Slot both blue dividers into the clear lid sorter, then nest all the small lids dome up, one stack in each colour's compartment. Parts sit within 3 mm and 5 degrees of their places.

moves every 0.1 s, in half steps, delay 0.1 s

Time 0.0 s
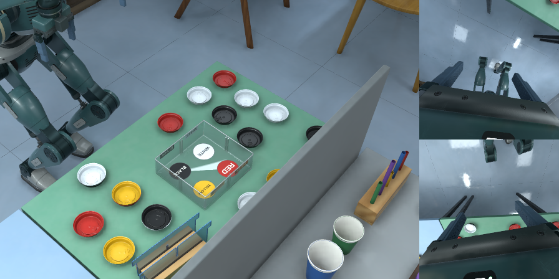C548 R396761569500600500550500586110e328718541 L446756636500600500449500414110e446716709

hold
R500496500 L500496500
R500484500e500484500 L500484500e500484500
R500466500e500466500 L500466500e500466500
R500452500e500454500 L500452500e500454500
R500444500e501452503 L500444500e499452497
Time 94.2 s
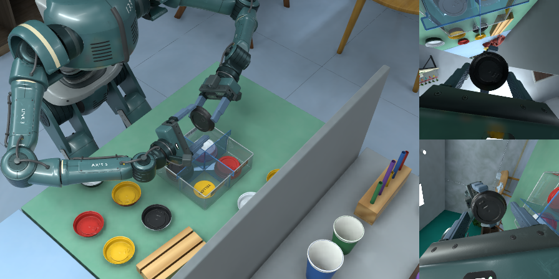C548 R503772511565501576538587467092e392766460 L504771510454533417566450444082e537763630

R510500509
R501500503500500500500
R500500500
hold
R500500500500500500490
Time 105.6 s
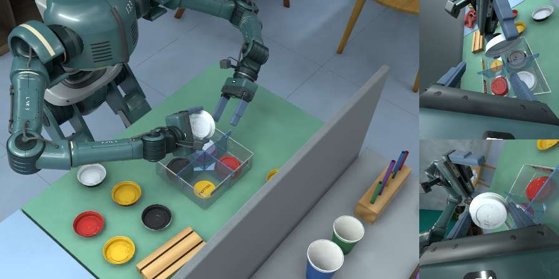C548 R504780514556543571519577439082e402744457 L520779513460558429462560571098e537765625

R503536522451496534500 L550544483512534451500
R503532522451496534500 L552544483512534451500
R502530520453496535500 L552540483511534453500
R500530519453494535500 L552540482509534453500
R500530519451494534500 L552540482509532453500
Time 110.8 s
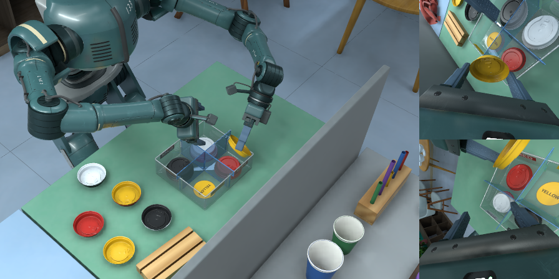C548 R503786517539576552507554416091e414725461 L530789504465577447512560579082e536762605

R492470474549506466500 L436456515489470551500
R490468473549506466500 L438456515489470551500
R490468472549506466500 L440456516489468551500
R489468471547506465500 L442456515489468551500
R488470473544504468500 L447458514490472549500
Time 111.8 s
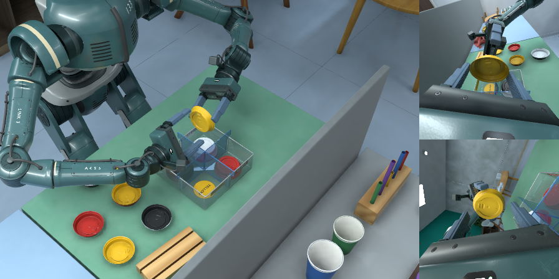C548 R498772505565500576538587468091e388765460 L504771510454532417434550556082e533774628

R501502503
R510502514
R519500525
R525498532497498501500
R525500532e532494500
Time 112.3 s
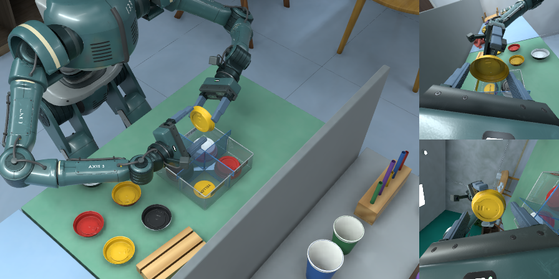C548 R501772509565500576538587468091e390766460 L504771510454532417434550556082e533774628

R518500521
R508502509
R502500501
R500500500
R499500502500500500490
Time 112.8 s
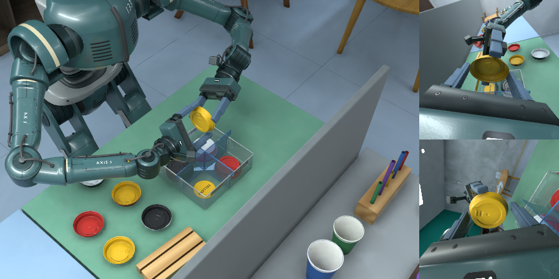C548 R504772512564501577538587467091e395765460 L504771510454532417434550556082e533774628

hold
R500500500
R501500498500500500497
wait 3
L499500502500500500512
hold
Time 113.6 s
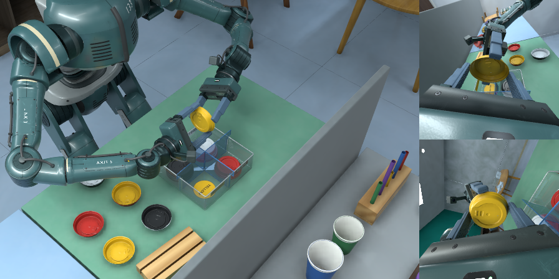C548 R504772512564501577538587467083e395765460 L504771510454532417434550556082e533774628

L500500500
hold
R499502497497498501500 L503500503
R490508484489498507500 L518502521499502497500
R485516470480498515500 L535502541495506490500
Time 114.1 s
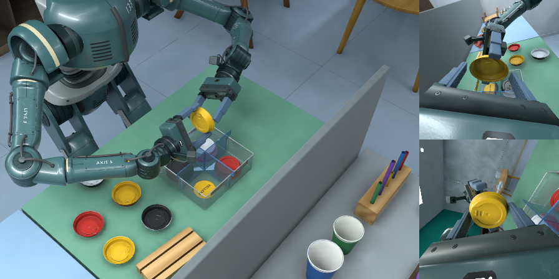C548 R504772512563503577537586466083e395765460 L505771511454532417434550556094e533774628

R492524468467496523500 L539502547483516473500
R502534473456494530500 L533502540472526457500
R510538476451494534500 L524502529466532449500
R508538475451494534500 L516502522463534446500
R507536473451496534500 L511502518461534445500
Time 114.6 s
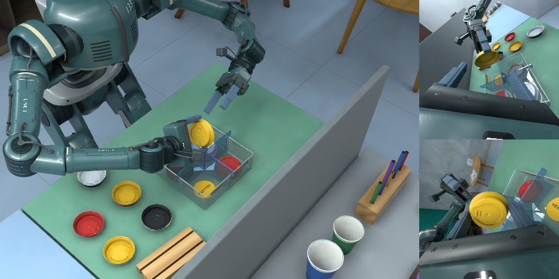C548 R503780504555543572520577439083e398749457 L513771521448531420466578553095e531775636

R507536473451496534500 L511502516459532444500
R507534473451496534500e564424517 L513502517459532446500
R506532470451494534500e566428524 L513500517456530448500
R506530470451494534500e570436531 L513500517454530449500
R506530470453496535500e572444538 L513500517451530450500
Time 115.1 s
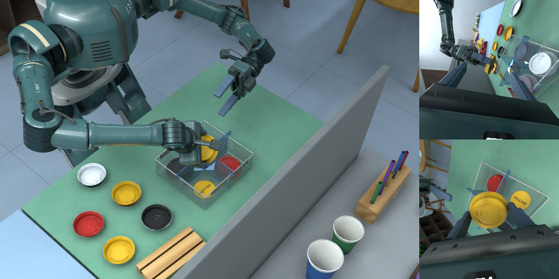C548 R505789497533583545504547412083e413730460 L516772525441529425520596521095e529779635

R503530472453496535500 L514500515451528452500
R504528470451494532500 L513500517449526451500
R505524472455494529500 L513500517446524453500
R504520476462496525500 L514500515446522453500
R502510486478498516500 L514500515446518453500
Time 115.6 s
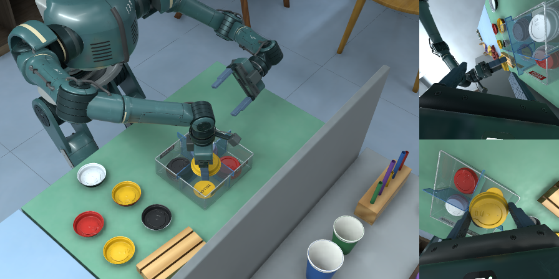C548 R506796489505600507501507400083e432719471 L519772530434523428558576471095e526784634

R500504494491498508500 L514498515444516454500
R498500499497500501500 L513500517442514453500
L514498515442512453500
L516500516442510451500
L516500514444508452500
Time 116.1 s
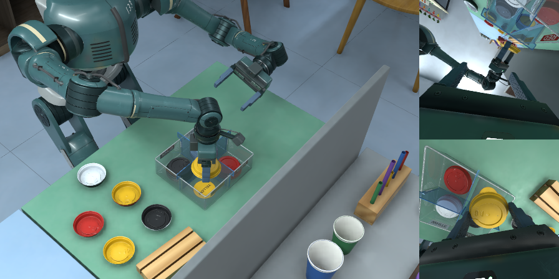C548 R506797488500600500501500400083e437718475 L523771534433514427574521436095e522790633

L515500513444506452500
L516500516444504452500
L516498516442500451500
L516498516444500452500
L513498513449500456500
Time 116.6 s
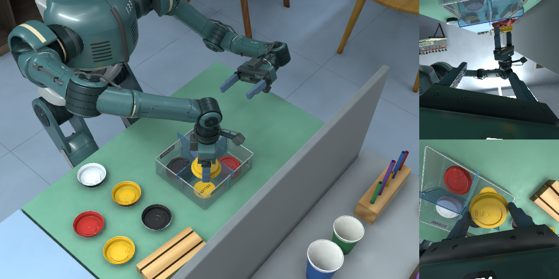C548 R506797488500600500501500400083e437718475 L527771538435505425567457439095e517795632

L511500510458500463500
L506500506473498479500
hold
L500500500499500497500
L500500500
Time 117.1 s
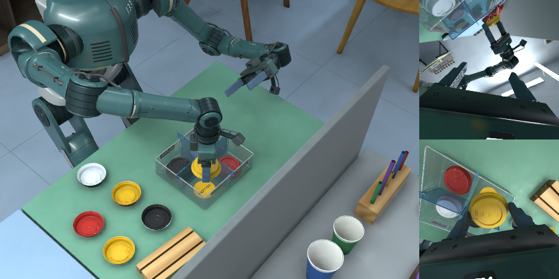C548 R506797488500600500501500400083e437718475 L529771540436500423554429455094e513798631

L500500500
R500502500
R499510502
R496524505
R497544503
R500562500
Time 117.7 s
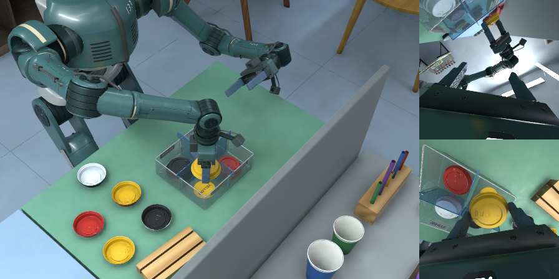C548 R506800488500600500501500400083e437719475 L529771540435500424554429454094e514798631

R500576500
R500578500
R500570500
R500556500
R500536500
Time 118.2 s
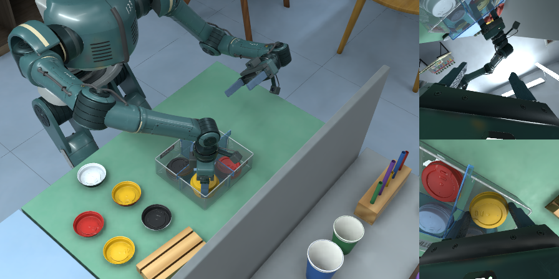C548 R506818488500600500501500400083e440729475 L529771540435500424554429454094e514798631

R500518500500500500503
R500506500
hold
hold
hold
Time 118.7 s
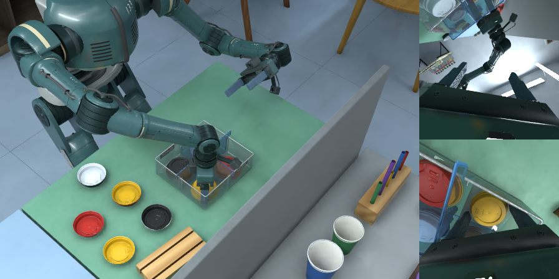C548 R506823488500600500501500400086e441732476 L529771540435500424554429454094e514798631

hold
R500470500
R500436500e490456499
R503404499e484440499
R496396499500500500513e478440497
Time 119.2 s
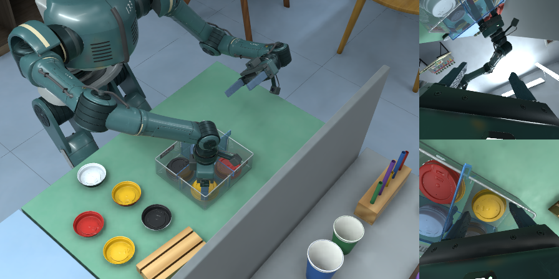C548 R506817488500600500501500400086e440728475 L529771540435500424554429454094e514798631

R482398492501498498500e460440487
R458410482501494498500
R425438467501490496500
R399464456501488496500
R384480449501488496500
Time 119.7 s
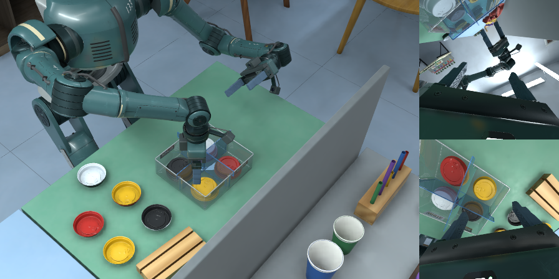C548 R497793484502600500505500400099e427713470 L529771540435500424554429454094e514798631

R382480448501486496500
R382482450501486496500
R382486450501486496500
R382496450501486496500e357538486
R382508448501486496500e358562495
